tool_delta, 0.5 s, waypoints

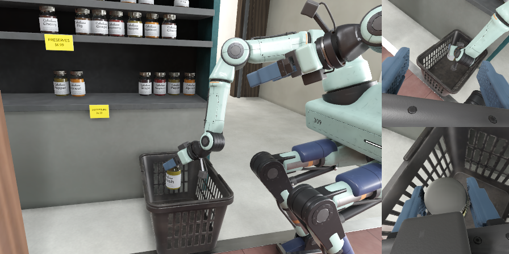R -51 450 943, -61 62 49, 62 0 78, 58. L 169 64 595, -66 44 61, 66 -5 75, 94. Camera 724, 1 30 95, 100 -4 0

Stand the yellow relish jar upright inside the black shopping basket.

R393488566504499497490 L500500500
